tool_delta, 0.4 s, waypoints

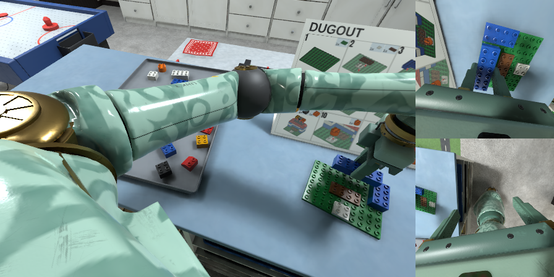R 360 148 -194, 0 100 0, 2 0 -100, 110. L 348 387 224, 0 100 0, -55 0 -84, 30. Base. Head 50 51. Camera 444, 0 78 63, 100 0 0

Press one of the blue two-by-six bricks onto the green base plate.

R499500500500500499500 L500500518500500500470 B500500500
